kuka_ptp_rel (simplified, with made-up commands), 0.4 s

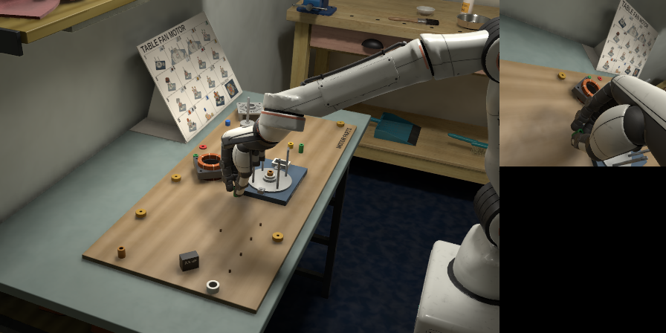R joints -18 9 108 -62 58 70, 642 70 63, 4 -3 -100, 75 -65 5, 2, tips 21 56 177, 34 79 178, 8 79 178, -14 59 80, -31 59 73. Torso joints 335. Base. Camera 213 1103 766, 31 -81 -50, -92 -38 4

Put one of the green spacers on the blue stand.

PTP_REL {A1 3.02, A2 -6.81, A3 -1.63, A4 2.98, A5 5.93, A6 -11.05}
GRIP(0.0)
SET_thumb({thumb_x 0.0, thumb_y 1.3, thumb_z -0.8})
SET_index({index_x -0.1, index_y -1.0, index_z -0.4})
SET_middle({middle_x -0.6, middle_y -1.3, middle_z -0.7})
SET_ring({ring_x 0.5, ring_y 1.6, ring_z -1.0})
